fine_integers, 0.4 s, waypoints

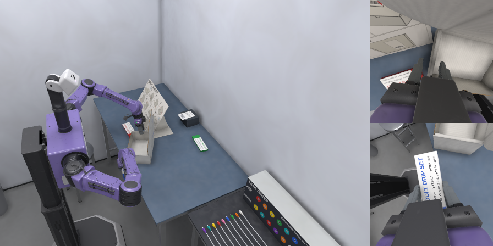R 321 -36 944, 0 47 -88, 100 -1 0, 56. L 514 335 889, 15 -7 -99, -38 -93 1, 42. Base. Camera 158 -1265 2222, 31 73 -61, 93 -36 4
32135,-3571,94375,-19552,-19398,-4852,5629,51419,33512,88864,30378,-5936,2453,4163,0,0,0

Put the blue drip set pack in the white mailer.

32137,-3568,94378,-19548,-19393,-4851,5391,52353,33141,82633,30358,-5965,2615,3843,-4,0,-1
